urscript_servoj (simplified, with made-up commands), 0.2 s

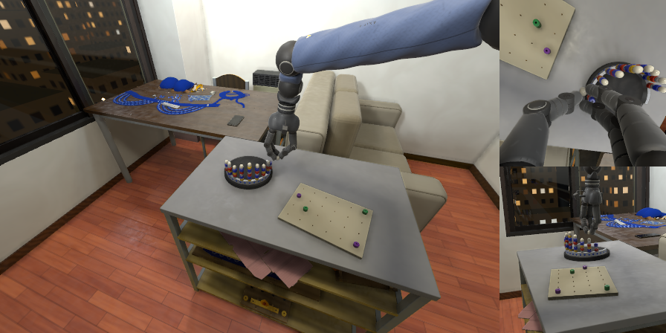R joints 116 19 -120 89 -66 28 75, 838 -45 152, -3 7 -100, 9 99 6, 0, tips 0 -12 176, 15 14 179, -15 5 176. Torso joints 555. Base. Camera 143 4 623, 78 7 -62, 9 -100 0
servoj([2.0311, 0.3276, -2.0949, 1.5586, -1.1534, 0.4840, 1.3059])
rq_move(255)
set_thumb([0.000, -0.012, 0.176])
set_index([0.015, 0.014, 0.179])
set_middle([-0.015, 0.005, 0.176])
set_torso([0.555])
set_base([0.000, 0.000, 0.0000])

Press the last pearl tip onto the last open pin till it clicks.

servoj([2.0029, 0.2513, -2.1140, 1.4141, -1.1500, 0.5193, 1.2663])
set_thumb([0.000, -0.006, 0.174])
set_index([0.015, 0.004, 0.175])
set_base([0.000, 0.000, -0.0001])
